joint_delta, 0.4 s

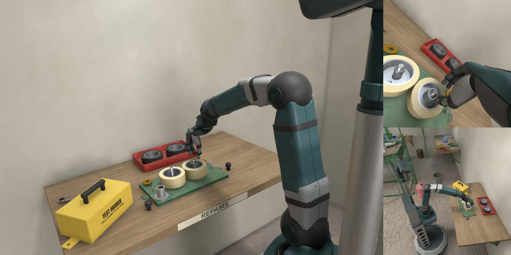R joints 26 5 110 28 0, 534 -213 953, 0 0 -100, 90 -43 1, 30, tips 16 24 124, 24 69 125, 6 69 125. Torso joints 456. Base. Camera -68 630 1434, 55 -76 -34, -82 -56 -7

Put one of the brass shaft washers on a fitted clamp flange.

R562585431485498501t499500500i499501500m500500500
